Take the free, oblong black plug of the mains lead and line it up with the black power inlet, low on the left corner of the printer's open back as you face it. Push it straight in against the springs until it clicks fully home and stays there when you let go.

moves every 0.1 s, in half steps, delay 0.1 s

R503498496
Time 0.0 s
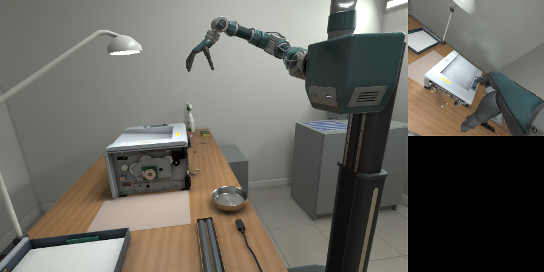C516 R494489526500600500401500488096t515488623i521606624m504606625r487607622l472604602e593465550

hold
Ri501500500r500489501l500498501
Ri502500500m501500500r500458494l502476507
Ri502500500m502500500r502437467l506446496
Rm502500500r503450448l507439468
Rl505462455
Rl501489465
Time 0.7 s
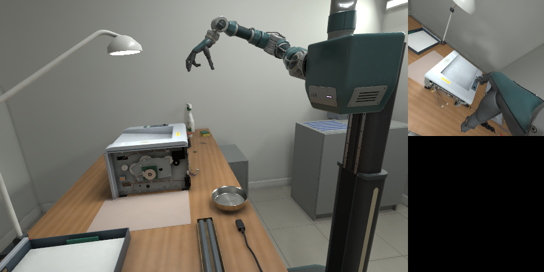C516 R493489526500600499401500489096t515488623i523605624m506606625r489543590l477549597e593465550

Rl500500486
Rr500500495l501500495
Rl501501496e494516505
Rr500501497l500501497e489530510
Re484542513
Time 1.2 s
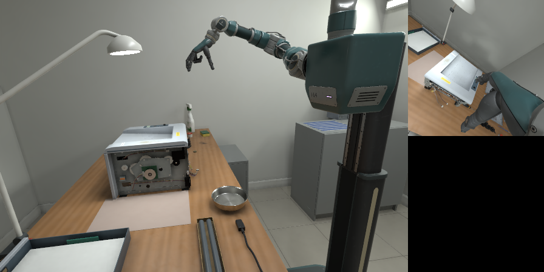C516 R494489526500600500401500489096t515488623i523606624m506606625r490540567l479538561e593465550

R502502495498500501500t500505501i500492501m500495500
R503508487492498502500t500510501i500486501m500489500e488544511
R501516475485496506500t500511501i501486501m500488500
R501528462479494506500t500513500i501489500m500488500
R496540444476492506500t500512500i500489500m500488500
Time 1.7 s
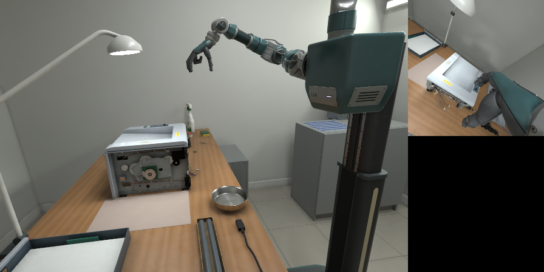C516 R493491524498600494401497487082t515497624i523592626m506596625r490540566l479539560e590476553

R493550420476488501500t500512500i500489500m500488500
R493558407480488497500t500513500i500489500m500488500
R494562400487490493500t500512500i500488500m500488500e453566497
R494562400493492490500t500510500i500487500m500488500
R492562401497492490500t500509500i500494500m500488500
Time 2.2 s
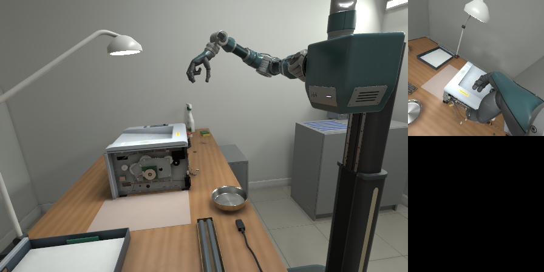C516 R492504505500597477402495480045t515516624i524575626m506578625r490540566l479539560e583494554

R495564403501494488500t500509500i500495500m500495500
R500564403504496487500t500503500m500496500
R503562402506496486500t500504500
R503564402509496486500t500505499i500496499m500496499r500500499
R503564402511496487500t500501500i500500499m500499500e430538451
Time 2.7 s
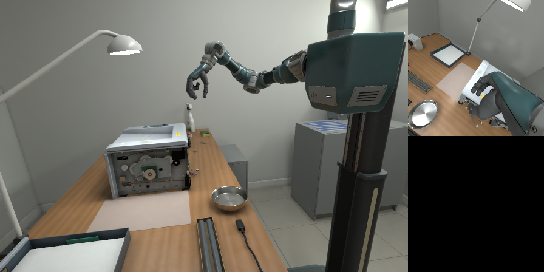C516 R491519481511597478403505475025t515526624i524566626m506567626r490540566l479539560e563513546

R505566401516498487500t499500500i500501500e431530448
R508566402520498490500t500499500
R511566402520498492500
R513566403522498495500
R515568402525500496500
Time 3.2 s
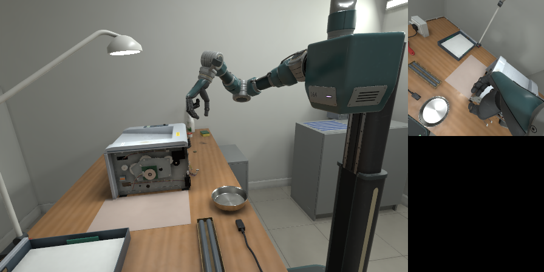C516 R492536457521597492405519475023t515528624i524566626m506565625r490540566l479539559e545522531

R516570404529500499500
R519570405530498502500e443520410
R521572406532496506500e449514409
R522574408532496510500e456518401
R526574410533496517500e465524397
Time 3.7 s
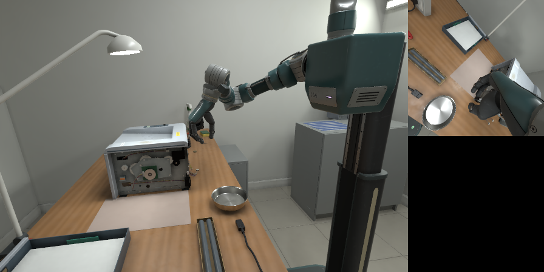C516 R496554435522596516405525479023t515528624i524566626m506565625r490540566l479539559e530528508

R528574414532494519500e474524397
R530574419533492521500
R531576424531490525500
R535580428530488527500
R537584432526488529500
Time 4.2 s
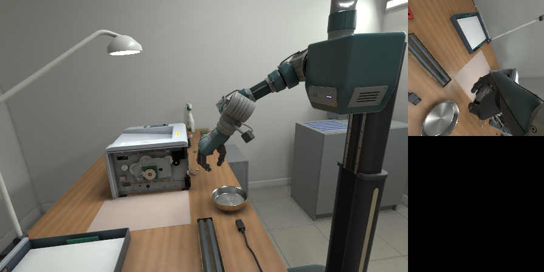C516 R502573415505590543403515480023t515528624i524566626m506565625r490540566l479539559e524534482

R540590437523490527500
R541596445520492526500e527538417
R545600457517498520500e535540424
R544602468513506511500e551554438
R543598483508512503500e568572458
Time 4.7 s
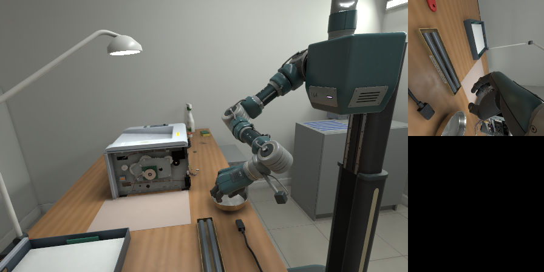C516 R510595401483578560403498474023t515528624i524566626m506565625r490540566l479539559e529543460

R538588499505516497500e574574478
R530570510504516495500e567564490
R521552514504514494500e555546497
R514534511503510496500e538530499
R507516505e518514500
